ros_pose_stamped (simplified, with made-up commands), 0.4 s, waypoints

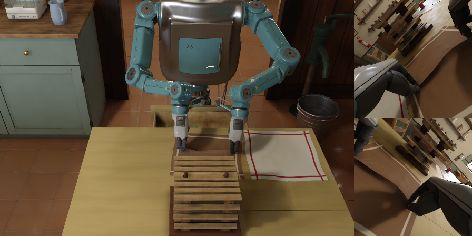R 636 -88 814, 0 0 -100, 100 -10 0, 0, tips 16 40 123, 18 54 124, 6 45 63. L 655 103 816, 0 0 -100, -100 9 0, 0, tips 15 -38 125, 16 -52 126, 6 -45 63. Base. Camera 1661 -116 1779, -78 0 -62, 0 100 0
right_pose: {position: {x: 0.6361, y: -0.0884, z: 0.8143}, orientation: {x: -0.740, y: -0.672, z: 0.001, w: 0.002}}
right_gripper: {position: 0.0000}
right_thumb: {thumb_x: 0.0163, thumb_y: 0.0404, thumb_z: 0.1233}
right_index: {index_x: 0.0181, index_y: 0.0543, index_z: 0.1242}
right_middle: {middle_x: 0.0063, middle_y: 0.0453, middle_z: 0.0626}
left_pose: {position: {x: 0.6548, y: 0.1029, z: 0.8160}, orientation: {x: -0.673, y: 0.739, z: 0.000, w: 0.000}}
left_gripper: {position: 0.0000}
left_thumb: {thumb_x: 0.0147, thumb_y: -0.0380, thumb_z: 0.1251}
left_index: {index_x: 0.0165, index_y: -0.0518, index_z: 0.1257}
left_middle: {middle_x: 0.0064, middle_y: -0.0448, middle_z: 0.0628}
base: {forward: 0.0000, left: 0.0000, turn_left: 0.000}

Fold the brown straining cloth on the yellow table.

right_pose: {position: {x: 0.6369, y: -0.0881, z: 0.8307}, orientation: {x: -0.740, y: -0.672, z: 0.001, w: 0.002}}
right_thumb: {thumb_x: 0.0173, thumb_y: 0.0554, thumb_z: 0.1172}
right_index: {index_x: 0.0190, index_y: 0.0407, index_z: 0.1185}
right_middle: {middle_x: 0.0063, middle_y: 0.0446, middle_z: 0.0627}
left_pose: {position: {x: 0.6556, y: 0.1038, z: 0.8320}, orientation: {x: -0.675, y: 0.738, z: 0.000, w: 0.001}}
left_gripper: {position: 0.0001}
left_thumb: {thumb_x: 0.0171, thumb_y: -0.0591, thumb_z: 0.1169}
left_index: {index_x: 0.0201, index_y: -0.0313, index_z: 0.1166}
left_middle: {middle_x: 0.0064, middle_y: -0.0448, middle_z: 0.0627}
